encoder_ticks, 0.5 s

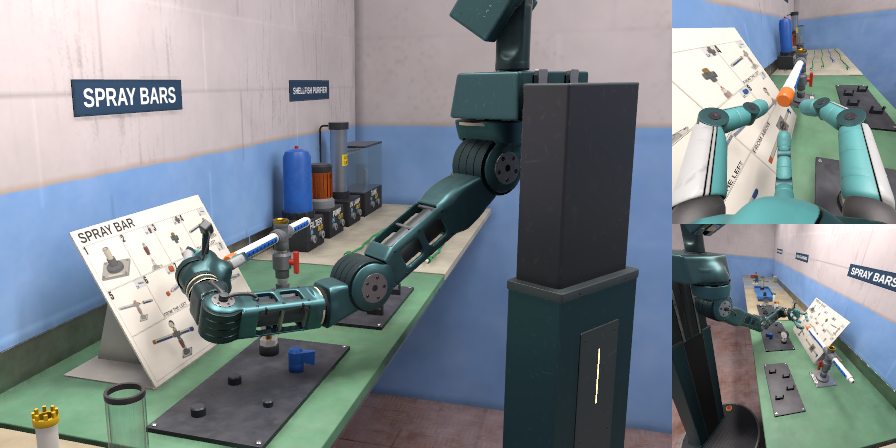R joints -82 51 43 -108 -90 -153, 366 429 164, 73 -68 -8, -60 -57 -57, 44, tips 0 -30 153, 26 15 152, -26 15 153. Torso joints 593. Base. Camera -782 1040 504, 77 -60 -20, -62 -79 -1
1114,2630,2532,824,1019,303,44,0,-30,153,26,15,152,-26,15,153,593,0,0,2048

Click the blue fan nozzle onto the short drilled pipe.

1046,2600,2669,878,986,282,46,0,-31,153,27,16,152,-27,16,153,593,0,0,2048
